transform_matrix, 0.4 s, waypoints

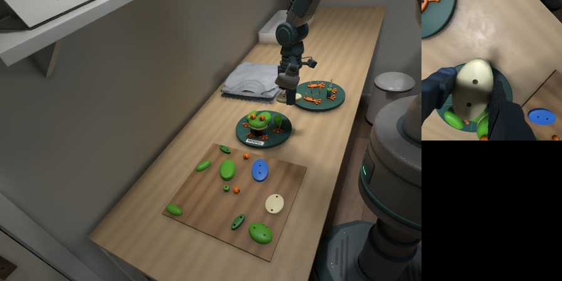R 423 -167 149, -1 7 -100, -20 98 7, 50. Base. Camera 302 673 748, 38 -65 -66, -92 -35 -18
matrix: -0.980 -0.197 -0.012 0.423 -0.198 0.978 0.073 -0.167 -0.003 0.074 -0.997 0.149; gripper: 0.050
base: 0.000 0.000 0.000

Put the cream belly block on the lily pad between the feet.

matrix: -0.999 -0.034 -0.006 0.375 -0.035 0.997 0.072 -0.309 0.003 0.072 -0.997 0.135; gripper: 0.044
